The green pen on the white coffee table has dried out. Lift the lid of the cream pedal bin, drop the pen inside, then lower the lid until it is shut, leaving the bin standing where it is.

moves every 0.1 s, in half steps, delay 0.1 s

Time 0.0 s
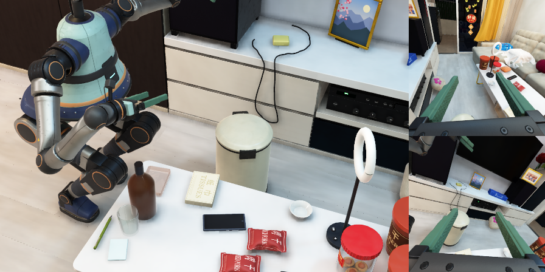C541 R458749590567519571573467440080e371791558 L511718694573526437440481423080e458758777

hold
R495506490498500502500 L502510502496498502500
R488514475494500504496 L508524503492496505495
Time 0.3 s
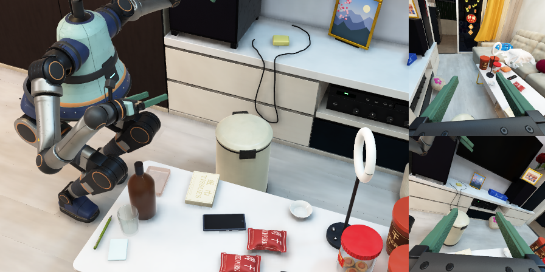C541 R457750589567520571573467440080e371791558 L511719694573525437440480423080e457759777

R478528456489500507500 L514544503487494509500
R469540438485498509492 L518562504481490514496
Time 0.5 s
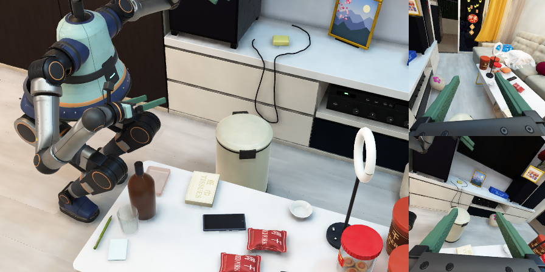C541 R455752585567524570574466442076e368790557 L513724694574525437442474423075e456763777

R464552427483498513500 L523578508475486516500
R461562423481498516497 L527588514473484518497
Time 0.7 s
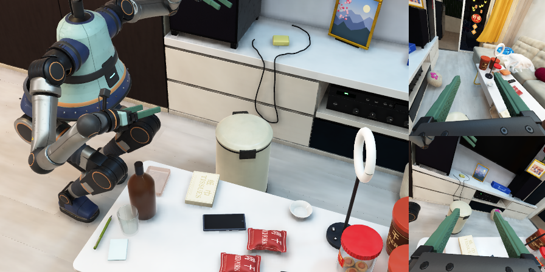C541 R451758577565532569576466444072e364788555 L515732695575523438448463423071e454773775

R459568423481498516500 L527592516474484520500e459598467
R457574425481496516497 L525598516474482520496e451594462
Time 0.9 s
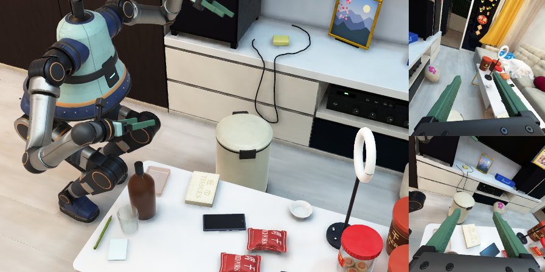C541 R447766568562540567578467447069e360786554 L518742697577523440455452424068e449784772

R460576427483496515500 L526600518476482520500e443586463
R460578431483496515497e467478489 L524600518476482520497e439576463
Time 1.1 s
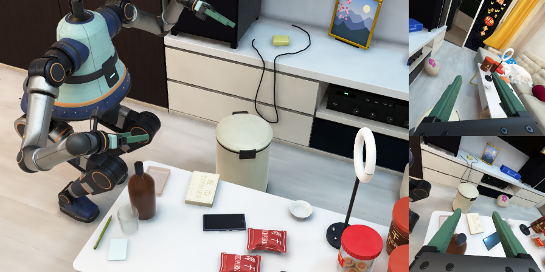C541 R442774560559548565581468450066e357785554 L521753699579523443464442427064e443794767

R458580433483496517500e463470487 L522602518476482520500e434566461
R459582437483496517497e463462485 L520604520477482518496e432558462
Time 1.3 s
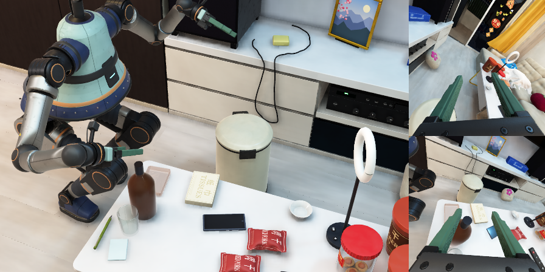C541 R437783553555555563583470454063e353782552 L523764701581524446474432431061e435801763

R459582439483494517500e469464487 L518604523479480518500e432548462
R455584440485494517497e481476492 L516604521480480520497e436542459
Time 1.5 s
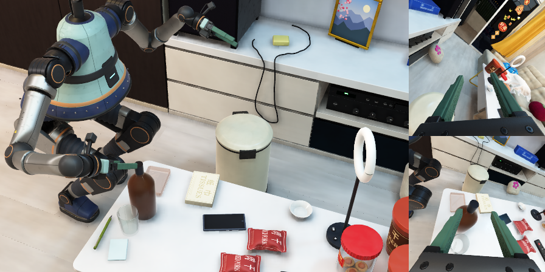C541 R433792546550562561586473457060e349778551 L525775703583525450484425435057e428807759

R455582444485494517500e490482495 L512602521480482520500e440534459
R453586446485494517497e489474491 L508606521481482518497e442530459
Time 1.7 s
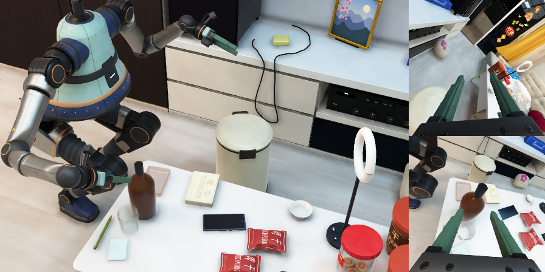C541 R428801540544568558589476460057e348776550 L527786705584527454494420441054e421810755

R451584446487494517500 L506606524483482517500e446524460
R447586446488494519497 L504606524483482517497e453518462
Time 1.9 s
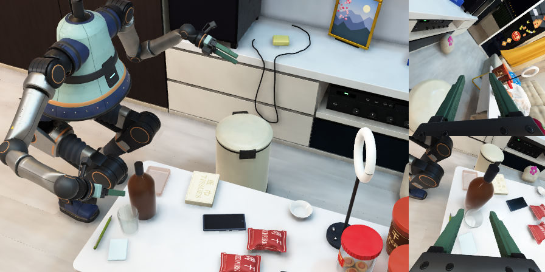C541 R422811534538573556591480464054e348774549 L527798708586530458503416446051e415813750

R448584450488494519500 L502602524483480517500e457514464
R446586452488494521497 L498606524483480517497e461512463
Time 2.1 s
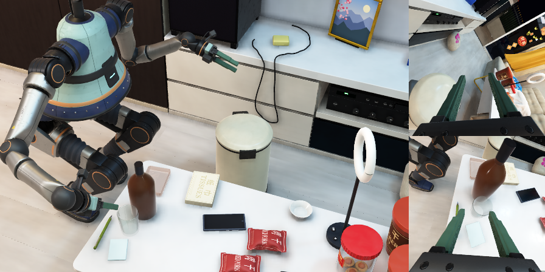C541 R416820528532578554593485467051e349774549 L528809710586533462512413452048e410815747

R446582458490494521500 L494604525483482517500e465510465
R449576464490494519500 L490604525485482517497e469508469
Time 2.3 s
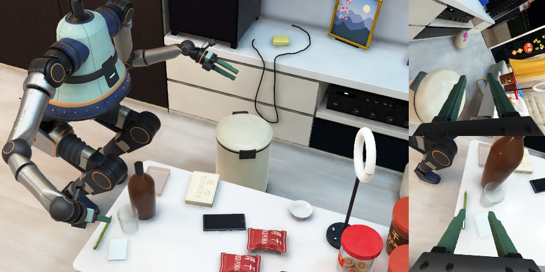C541 R410829524524582552595492469048e352775549 L527821713587536465521411459045e406816743

R457562472491494517500 L486602523485482517500e473506470
R468544481493496515500 L484604523485482517500e478506472
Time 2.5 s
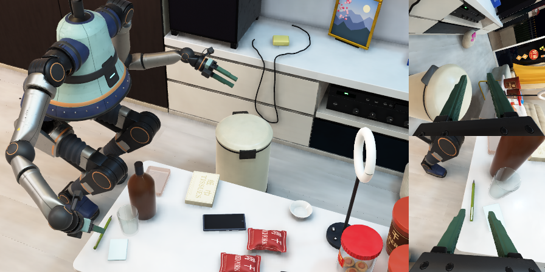C541 R406835521519585550596496471048e353775549 L526829715587539468527411464042e405816741

R481526490 L482604526487480517500
R494512495498500502497 L478602524487480517495
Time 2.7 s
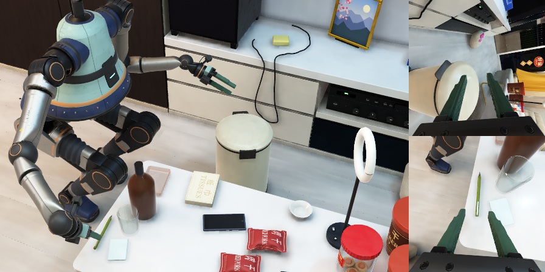C541 R403839519514586549596500473048e355776549 L525841718586543472535411471042e402817738

R500502498498500502497 L474598522487482517500
L474590520489484515500e492502483
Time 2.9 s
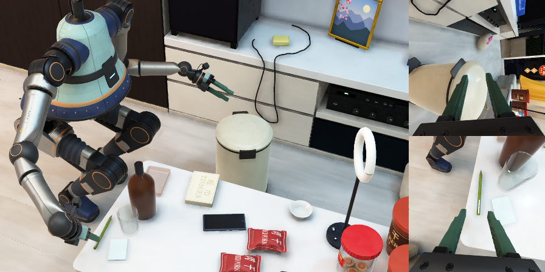C541 R403840519514587548596500473045e356776549 L522855721585548477544413480037e400817735

R500498500500500500500 L479572518491488513500e495502484
R500500500 L485550513495492508500
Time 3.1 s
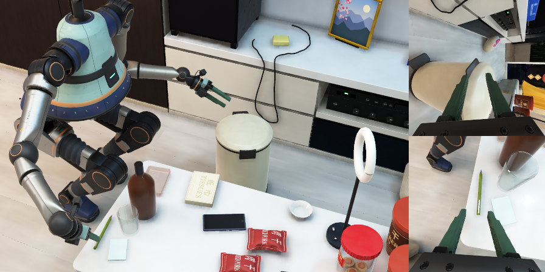C541 R402840519513587548596500473045e356776549 L519863723583551479549414486037e399817734

L491528507496494504500
hold
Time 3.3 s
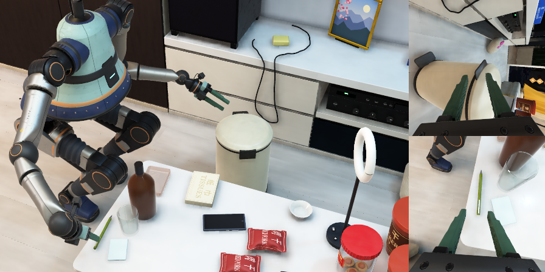C541 R402840519513587548596500473045e356776549 L518866724583552480551415487037e399817734

hold
hold
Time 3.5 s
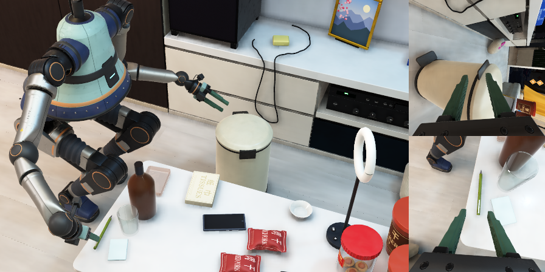C541 R403840519514587548596500473045e356776549 L518867724583553480551415488037e399817733

L500500500
hold
R500502502500500500494 L504500500500500502496
R505512510 L516504497500502502500
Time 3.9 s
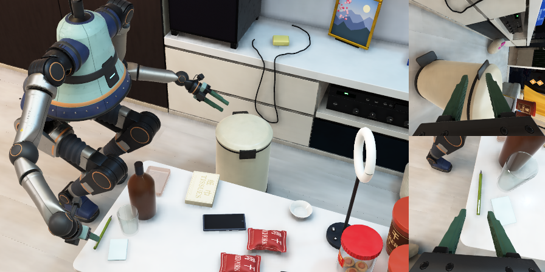C541 R403840519514587548596500473045e356776549 L518867724583553480551415488037e399817733

R510524519500500500482 L529508491500504500495
R515538529500498500500 L539514489
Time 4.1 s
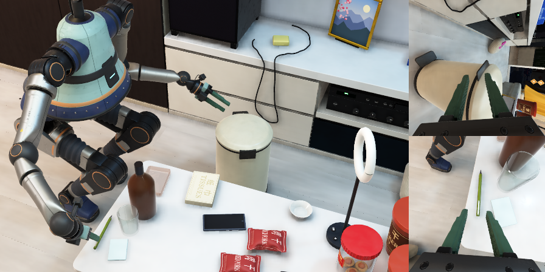C541 R404843521513587548596500473030e355777550 L521868723582553479552415487029e403818734

R517544535500498500494 L543518488500502500497
R513542531 L539520489
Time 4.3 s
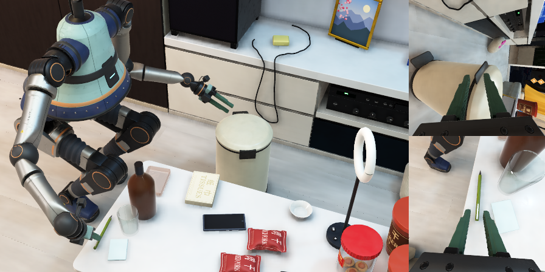C541 R405846524513587548596500474024e355778550 L525869722582553479551415487026e405818734

R508534521 L530514493502502500500
R505528516 L516494495506504497500
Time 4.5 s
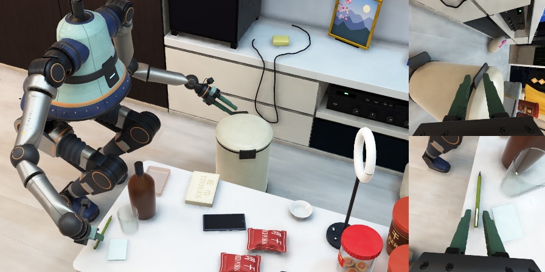C541 R406851527513587548596500474024e355782552 L530871721582553478551415486026e412818735

R503522512 L506472497511508493497e494500497
R503512506 L501450494517512490500
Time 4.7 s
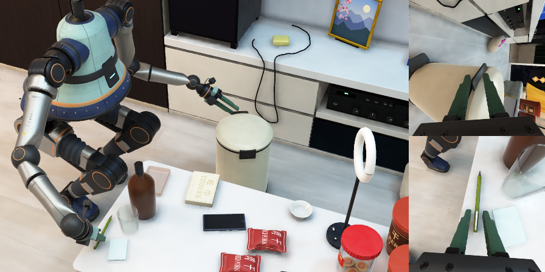C541 R407854529513587548596500474024e355783553 L530869720582552478549415481023e412818734

R500504502500500500476 L503434492523516488500
L503422486527520486500
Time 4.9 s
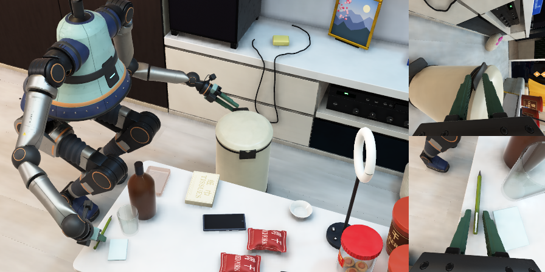C541 R407855529513587548596500474022e355783553 L530862719583551478544415471023e410818735

R500498500 L502416480527522486496
L504416474527524488500e499496514
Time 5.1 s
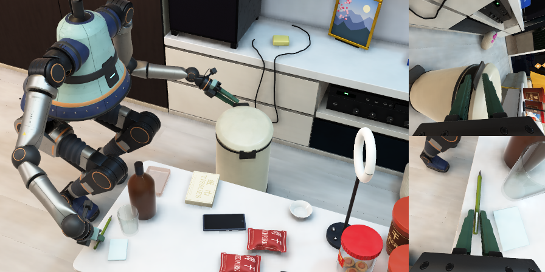C541 R407854529513587548596500474009e355783553 L530853717584549476537417459019e409818737

L505416467527526490500e509496513
L505416459527526492500
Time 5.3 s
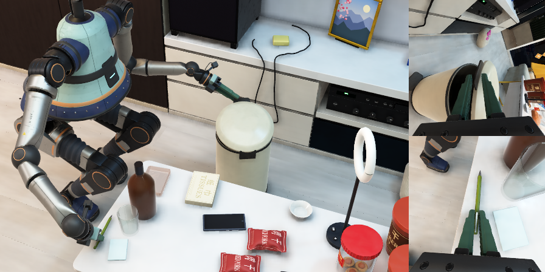C541 R407854529513587548596500474009e355783553 L530845714583549473530420447019e409817738

L504418453528526494497
L505420443526528498500
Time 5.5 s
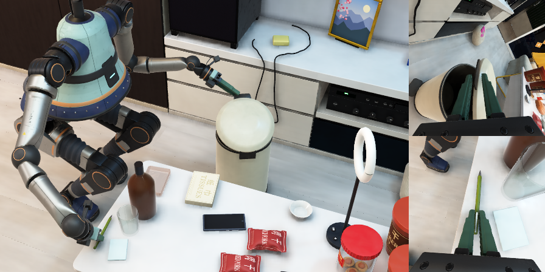C541 R407854529513587548596500474009e355783553 L530836709581550471523426437017e412817740

L505424437526530500500e557492513
L504428431526530502500e569490504
